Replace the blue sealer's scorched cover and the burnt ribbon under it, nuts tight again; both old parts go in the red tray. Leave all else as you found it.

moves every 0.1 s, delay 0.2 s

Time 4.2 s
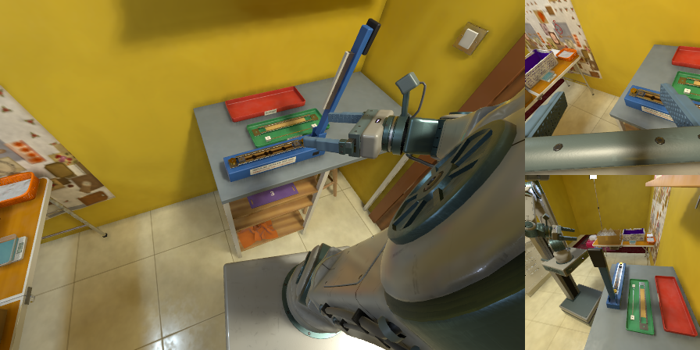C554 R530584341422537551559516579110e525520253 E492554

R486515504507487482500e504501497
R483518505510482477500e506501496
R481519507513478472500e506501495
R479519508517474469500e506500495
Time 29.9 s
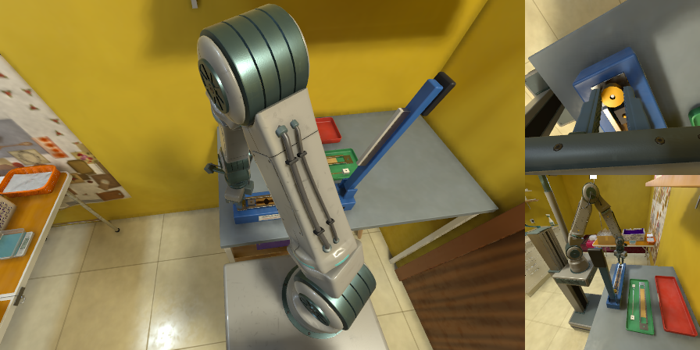C554 R481671344500600500513500599025e499533310 E492554

R501500500501441500500
R501500501501442500500e516500511
R501500501500442500500
R500500501500442500500
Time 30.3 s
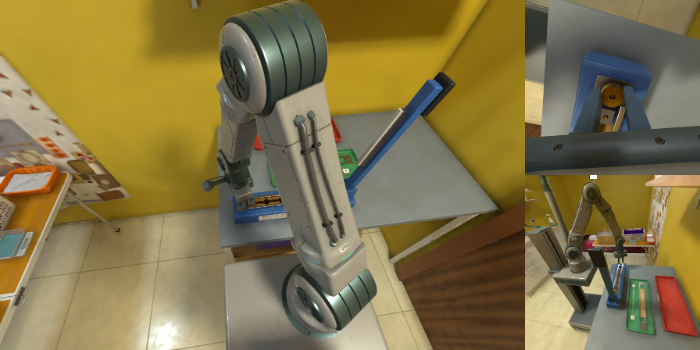C554 R481671344500600500438500578025e504533313 E492554

R500500501500442500500
R500500501500442500500
R500500501500442500500
R500500501500442500500
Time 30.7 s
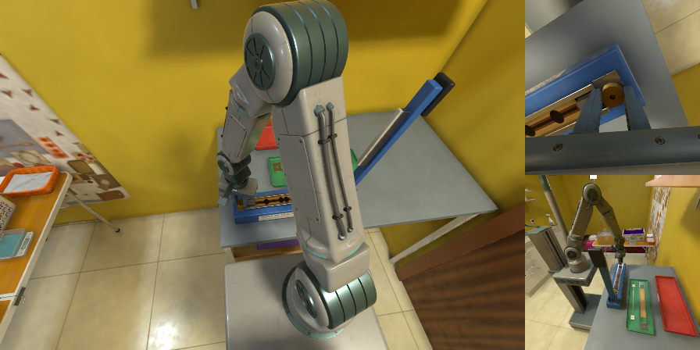C554 R481671344500600500400500508025e511534318 E492554

R500500501500442500500
R500500501500442500500e518505512
R500500501500442500500
R500500501500443500500
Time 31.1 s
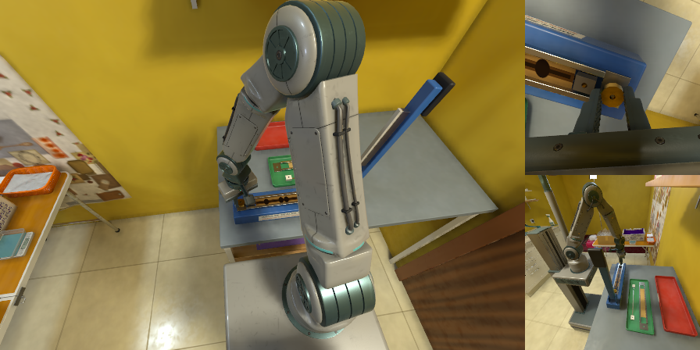C554 R481671344500600500433500425025e517535322 E492554

R500500501500443500500
R500500501500442500500
R500500501500443500500e519509514
R500500501500452500500
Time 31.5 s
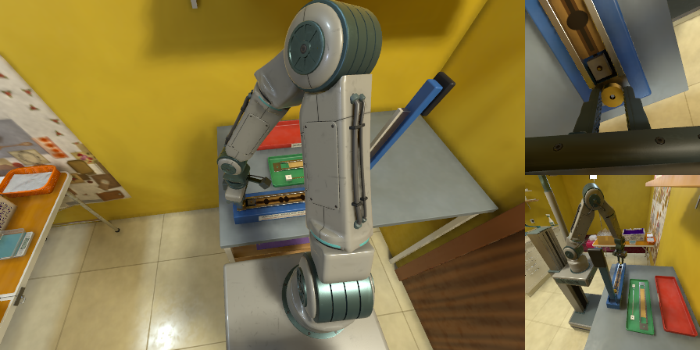C554 R481671344500600500498500400025e524537327 E492554

R500500500500464500500
R500500500500480500500
hold
hold
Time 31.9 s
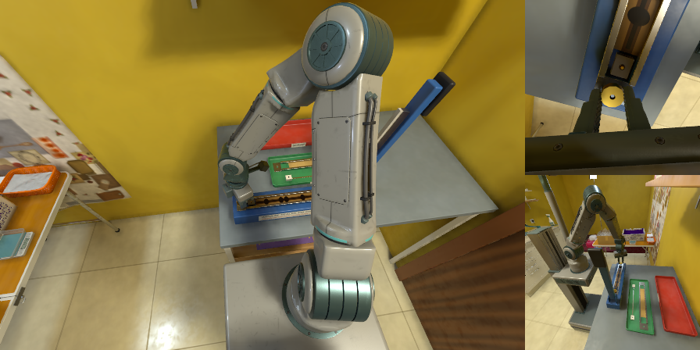C554 R481671344500600500557500418025e529540330 E492554

hold
R500500500500513500511
R500500500500527500500
R500500500500542500500
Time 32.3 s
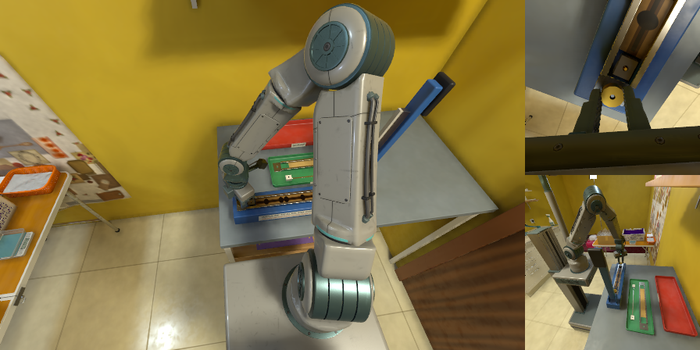C554 R481671344500600500558500418025e529539330 E492554

R500500500500551500500
R500500500501556500500
R500500500501558500500e484494489
R500500500500558500500
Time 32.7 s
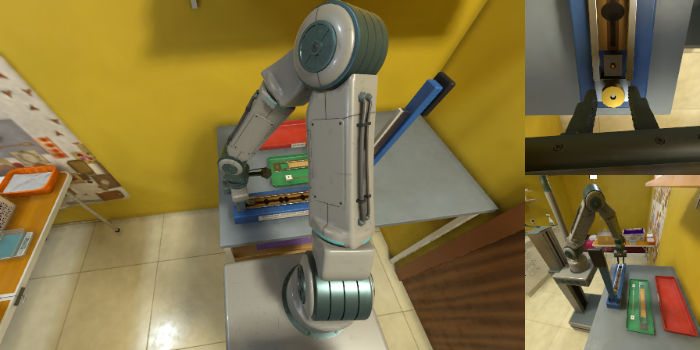C554 R481671344500600500500500400036e522536325 E492554

R500500500500558501500
R500500500500558501500
R500500499500558500500
R500499500500558500500
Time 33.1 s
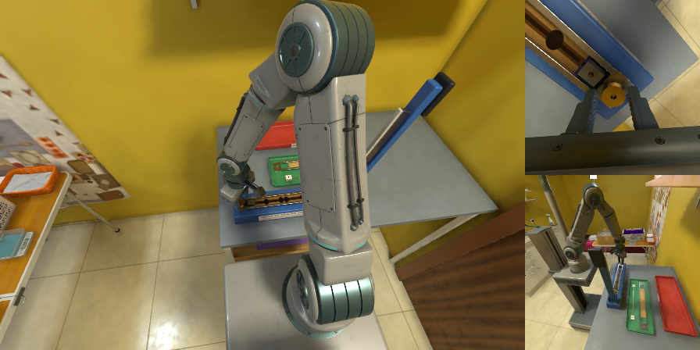C554 R481671344500600500427500432036e516535321 E492554

R500499500500557500500
R500500500500557500500
R500500500500558500500
R500500500500558500500
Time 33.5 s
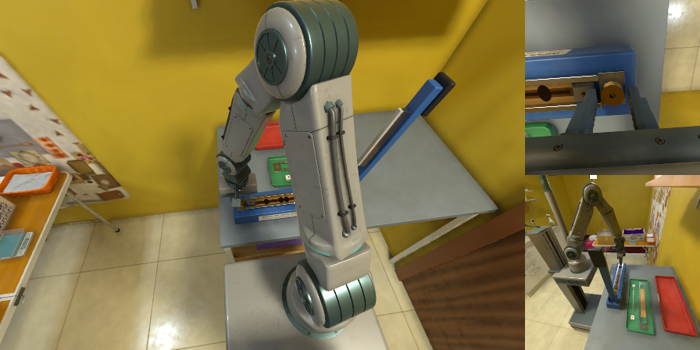C554 R481671344500600500400500507036e509533317 E492554

R500500499500557500500
R500500500500557500500
R500500500500557500500
R500500500500558500500
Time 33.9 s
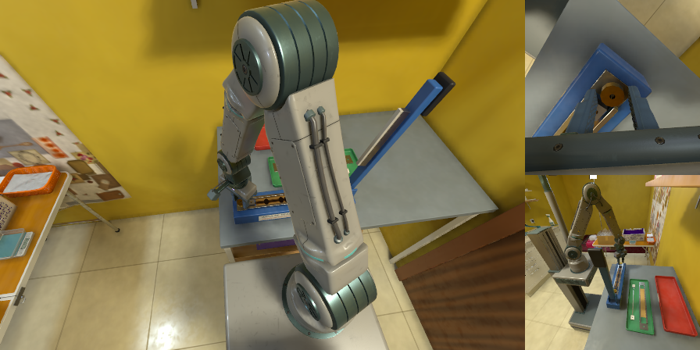C554 R481671344500600500445500584036e503533312 E492554

R500500500500556500500e488500492
R500500500500547500500
R501500500500534500475
R500500499500508500500
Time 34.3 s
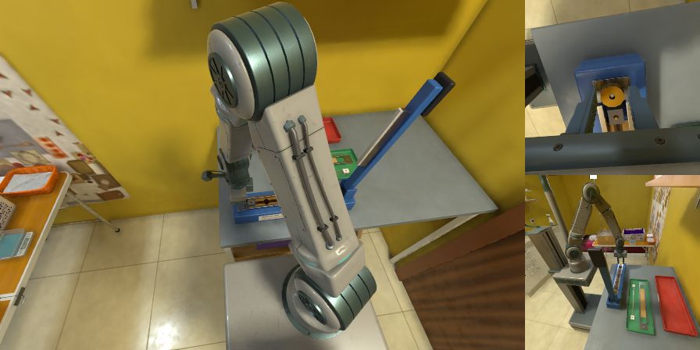C554 R481671344500600500512500599036e498533309 E492554

R500500500500482500500
R500500500500460500500
R500500500500448500500
R500500500500442500500
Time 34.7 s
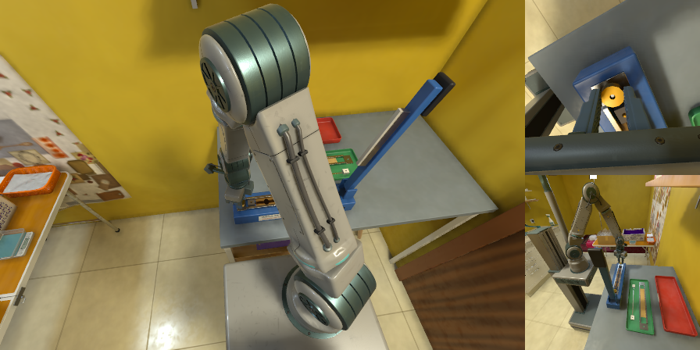C554 R481671344500600500513500599025e499533310 E492554

R500500500500442500500
R500500500500442500500
R500500501500442500500
R500500501500442500500e518501511
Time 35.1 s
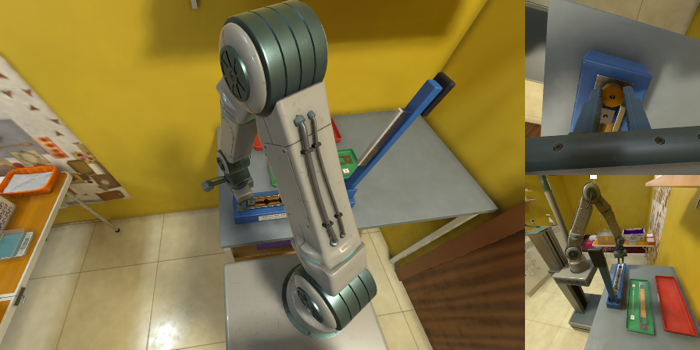C554 R481671344500600500438500579025e504533313 E492554

R500500501500442500500
R500500501500442500500
R500500501500443500500
R500500501500443500500
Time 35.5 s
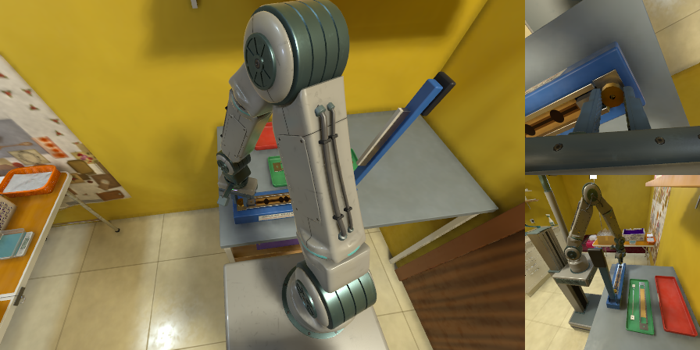C554 R481671344500600500400500508025e511533317 E492554

R500500501500442500500
R500500501500442500500
R500500501500442500500
R500500501500443500500e519506514
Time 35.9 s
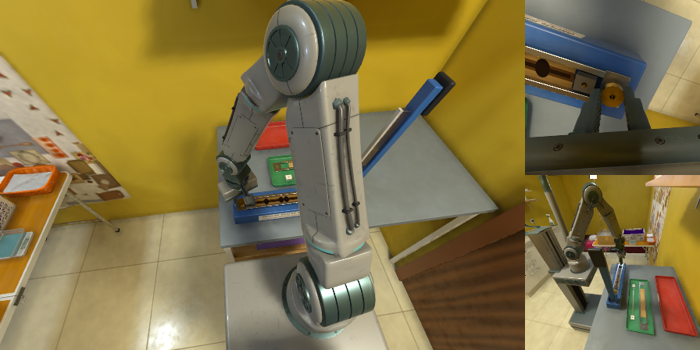C554 R481671344500600500426500433025e517535322 E492554

R500500501500443500500
R500500501500442500500
R500500501500444500500
R500500501500453500500
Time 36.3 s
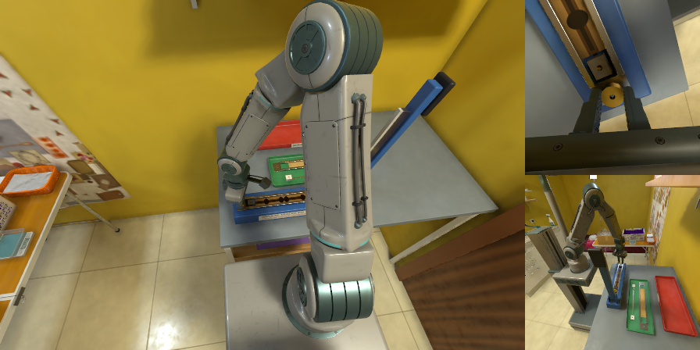C554 R481671344500600500498500400025e525537327 E492554

R500500501500464500500
R500500501500479500500
hold
hold
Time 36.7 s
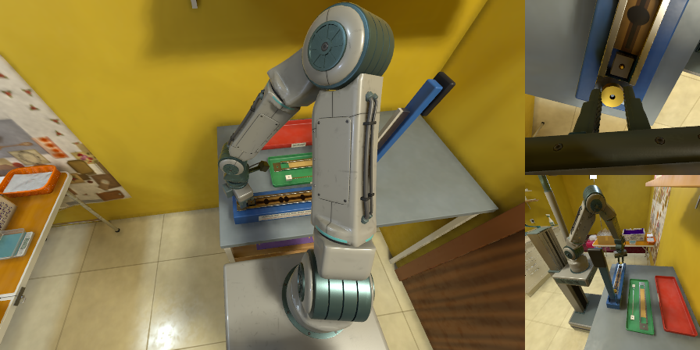C554 R481671344500600500557500418025e530540330 E492554

hold
R500500501500514500511
R500500501500528500500
R500500500500543500500e487494491
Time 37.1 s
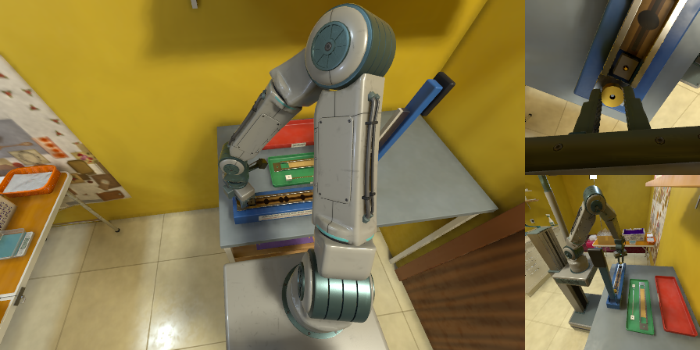C554 R481671344500600500558500419025e529540330 E492554

R500500499500552500500
R501500499500557500500
R500500500500558500500
R500500500500558500500
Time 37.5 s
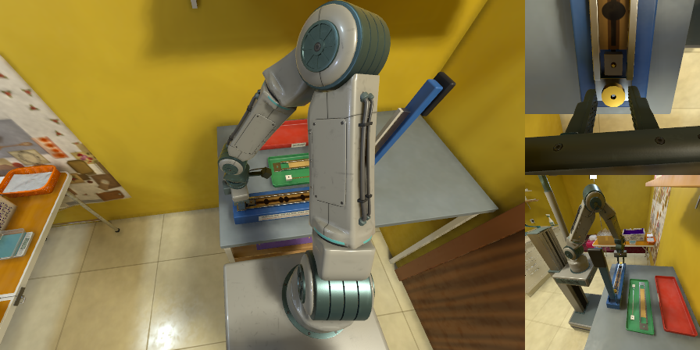C554 R481671344500600500500500400036e523537326 E492554

R500499500500558500500
R500499500500558500500
R500500500500558500500
R500500500500558500500
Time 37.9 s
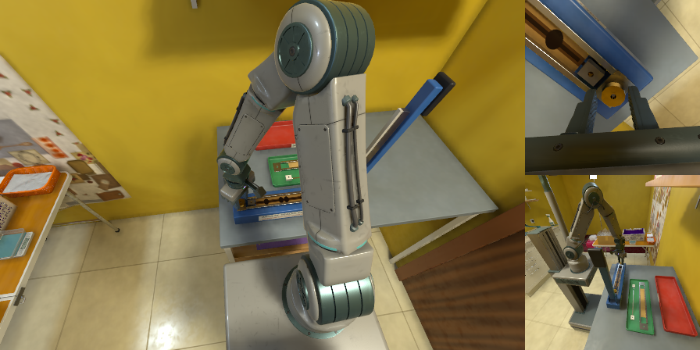C554 R481671344500600500427500432036e516534320 E492554

R500500500500557500500e487498491
R500500499500557500500
R500500500500558500500
R500500500500558500500
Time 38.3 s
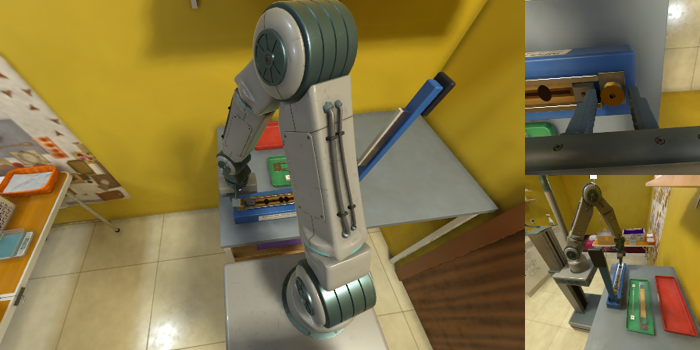C554 R481671344500600500400500507036e510533317 E492554

R500500500500558500500
R500500500500557500500
R500499500500557500500
R500500500500557500500
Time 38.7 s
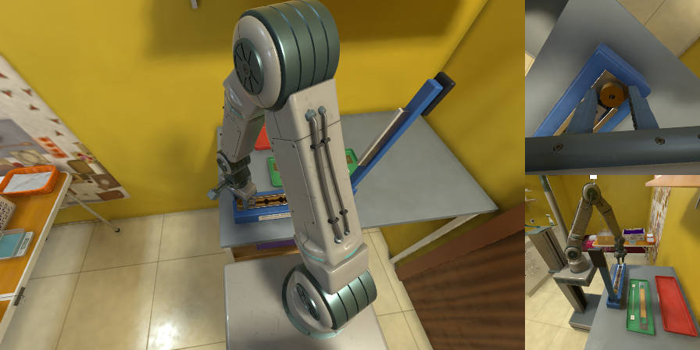C554 R481671344500600500438500578036e503533312 E492554

R500500500500556500500
R500500500500547500500
R500500500500534500475e494500495
R501500500500508500500
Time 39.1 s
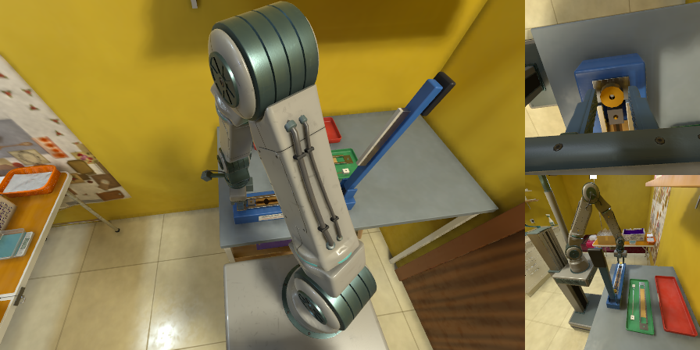C554 R481671344500600500512500599036e497533308 E492554

R501500500500482500500
R501500500500460500500
R501500500500447500500
R501500500500442500500
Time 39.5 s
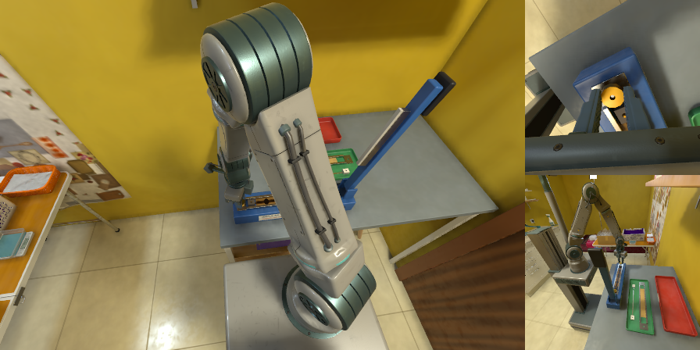C554 R481671344500600500514500599025e499533309 E492554

R501500501500442500500
R501500501500442500500
R501500501501441500500e517500512
R501500501500441500500
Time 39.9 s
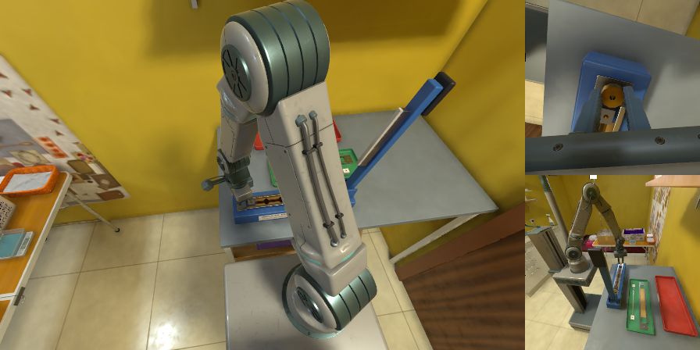C554 R481671344500600499439500579025e505533313 E492554

R501500501500441500500
R501500502500442500500
R500500502500442500500
R500500502500442500500
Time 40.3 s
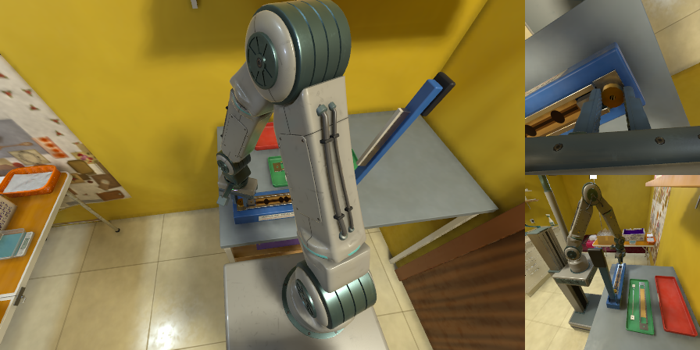C554 R481671344500600500400500499025e511533318 E492554

R500500502500441500500
R500500502500441500500
R500500501500441500500
R499500501500442500500
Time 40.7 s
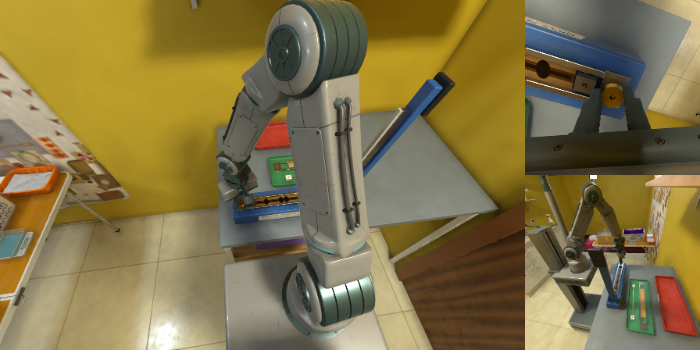C554 R481671344500600499426500433025e517535322 E492554

R499500501500442500500e520507514
R499500501500442500500
R499500501500443501500
R499500501500452501500
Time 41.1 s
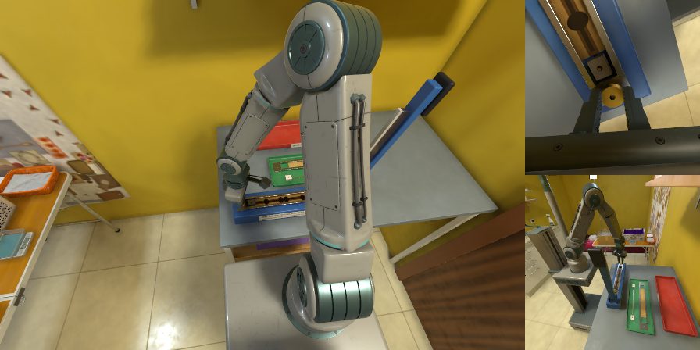C554 R481671344501600500508500400025e525537327 E492554

R499500500500464500500
R499500500500480500500
R499500500500492500500
hold
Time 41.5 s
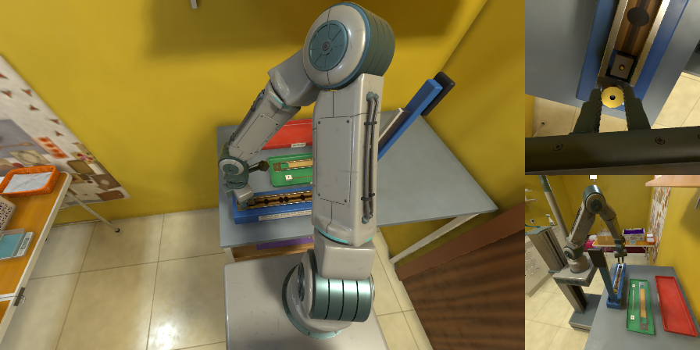C554 R481671344500600500556500417025e530540330 E492554

hold
R499500500500513501511
R499500500500527501500
R500501500500542500500
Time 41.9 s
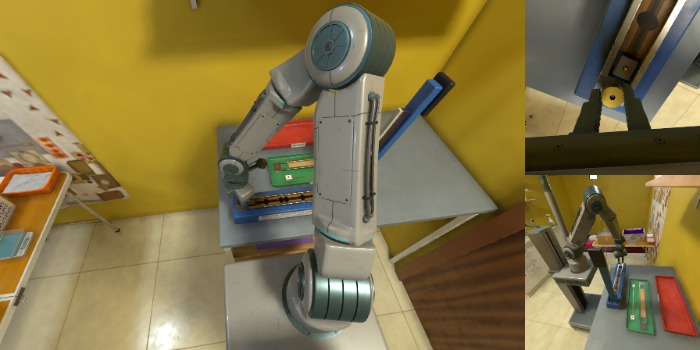C554 R481671344500600500558500419030e529539330 E492554

R501500500500552500500
R500500500500557500500
R500499499500558500500
R500500500500558500500e485495490
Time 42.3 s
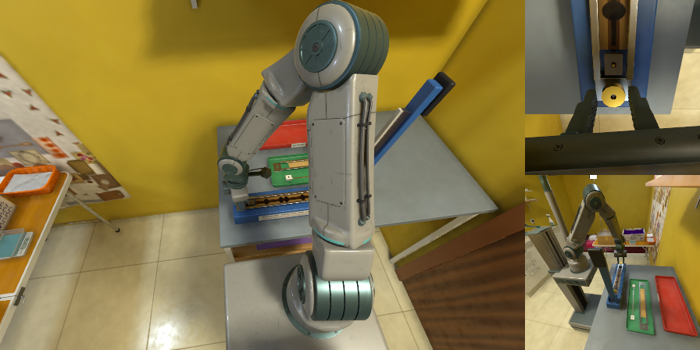C554 R481671344500600500489500401036e523536325 E492554

R500500500500558500500
R501500500500558500500
R500499500500558500500
R500499499500557500500
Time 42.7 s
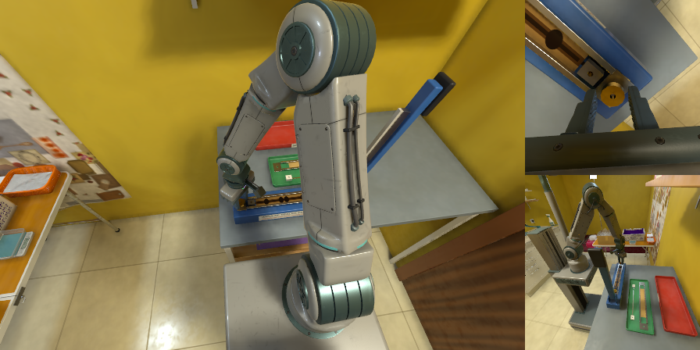C554 R481671344500600500426500432036e516534321 E492554

R500500500500557500500
R500500500500557500500
R500500500500558500500
R500500500501558500500
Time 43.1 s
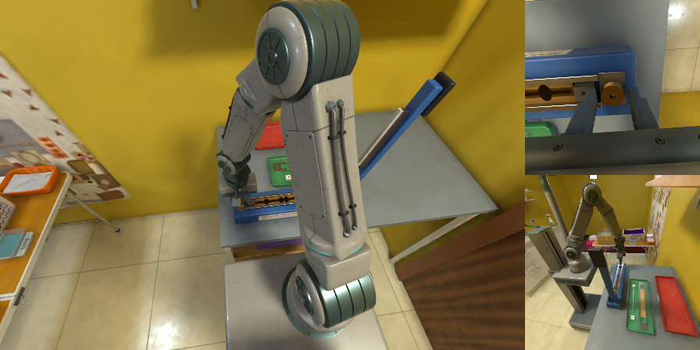C554 R481671344500600500400500507036e509533317 E492554

R500500500501558500500
R500500500500557500500
R500500500500557500500
R500500500500557500500e489500492
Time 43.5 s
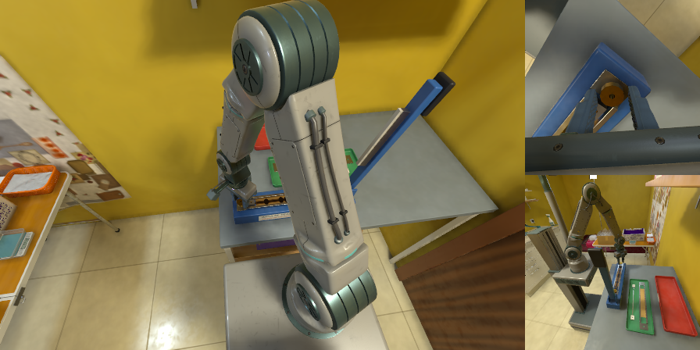C554 R481671344500600500437500578036e503533312 E492554

R500500499500556500500
R501500500500548500500
R500500500500534500475
R500500500500507500500
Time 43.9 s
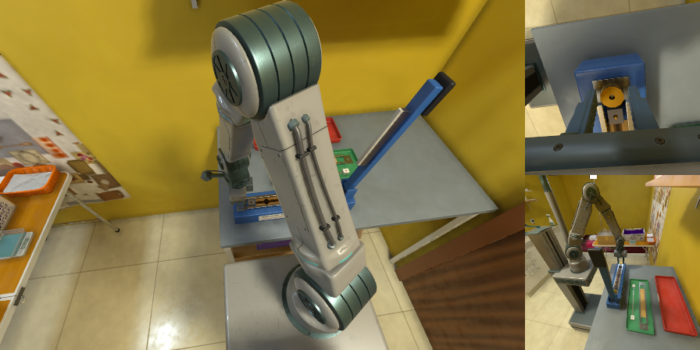C554 R481671344500600500512500599036e498533309 E492554

R500500500500482500500
R501500500500460500500
R501500500500448500500
R501500500500443500500
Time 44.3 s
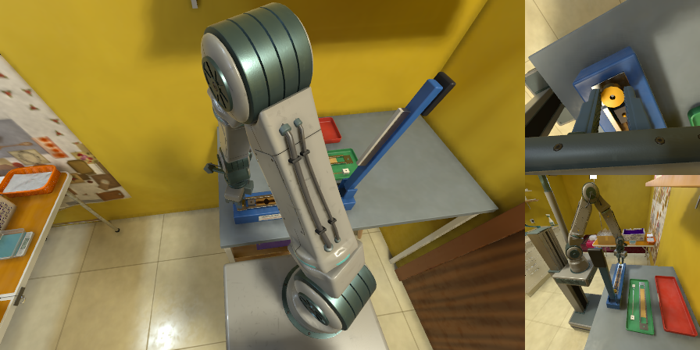C554 R481671344500600500504500600026e499533309 E492554

R501500500500442500500
R500500501500442500500
R500500500500442500500
R500500500500442500500
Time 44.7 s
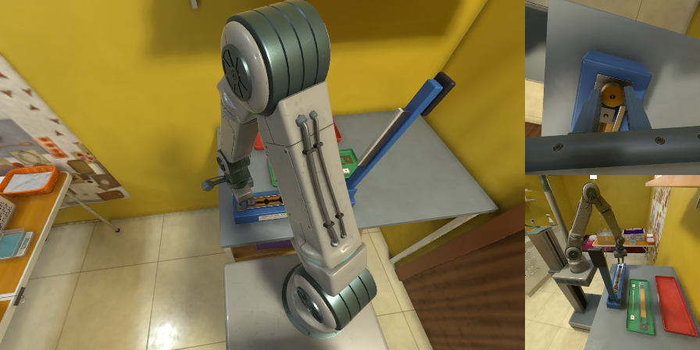C554 R481671344500600500438500579025e505533313 E492554

R500500500500442500500e518502513
R500500500500442500500
R500500500500442500500
R500500500500443500500
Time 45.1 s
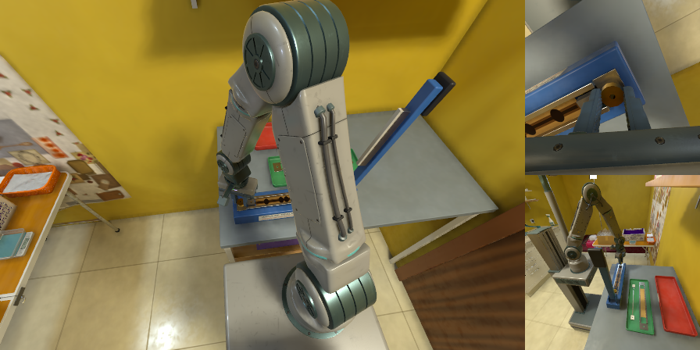C554 R481671344500600500400500508025e512533318 E492554

R500500500500443500500
R500500500500442499500
R500500500500442499500
R501499500500442500500
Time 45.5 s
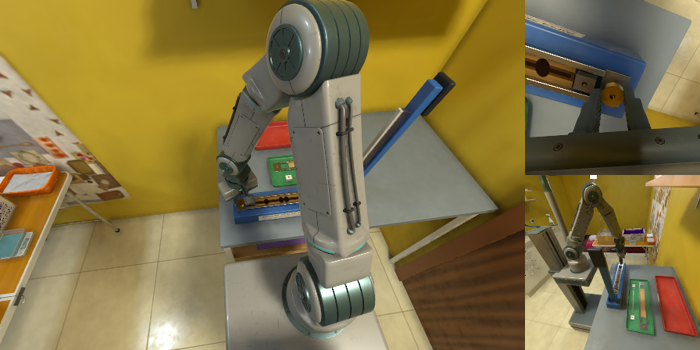C554 R481671344500600500426500433025e518535322 E492554

R501499501500442500500
R501499501500442499500e521508514
R500499500500444499500
R500499500500453500500
